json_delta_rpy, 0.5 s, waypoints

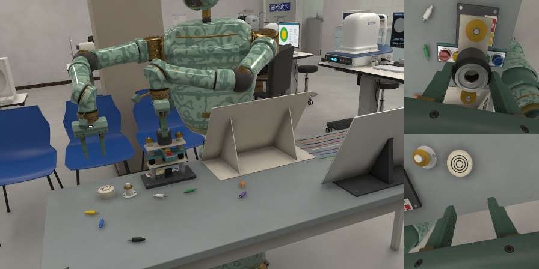R 542 -336 145, 1 0 -100, 51 -86 0, 46. L 441 -112 192, 0 0 -100, -92 -40 0, 53. Base. Camera 1590 268 603, -92 -19 -34, -18 98 -7

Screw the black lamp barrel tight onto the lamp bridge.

{"right": {"position": {"x": 0.3, "y": 0.0, "z": -0.2}}, "left": {"position": {"x": 1.2, "y": -0.5, "z": 1.6}, "rotation": {"roll": -0.3, "pitch": -0.1, "yaw": -3.5}, "grip": 0.62}, "base": {"forward": 0.1, "left": -0.1, "turn_left": 0.0}}
